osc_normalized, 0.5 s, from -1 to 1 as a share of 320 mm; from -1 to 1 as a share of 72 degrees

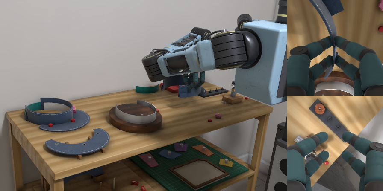R 492 -270 976, 38 -3 -93, 67 -69 29, 21, tips 19 -19 131, 19 19 131, -19 19 131, -19 -19 131. L 430 -2 916, 7 0 -100, -99 9 -7, 0, tips 19 4 130, 19 -8 131, -19 -8 130, -19 4 130. Base. Camera -548 987 1365, 75 -56 -34, -58 -81 5

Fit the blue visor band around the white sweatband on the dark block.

[0.000, -0.001, 0.000, 0.000, 0.000, 0.000, 0.62, 0.000, 0.000, 0.000, 0.000, 0.000, 0.000, 0.000, 0.000, 0.000, 0.000, 0.000, 0.000, 0.029, 0.189, 0.007, -0.001, 0.008, -0.239, 1.00, -0.002, 0.002, 0.003, 0.000, 0.000, 0.000, 0.000, 0.000, 0.000, 0.000, 0.000, 0.000, 0.000, 0.000, 0.000]
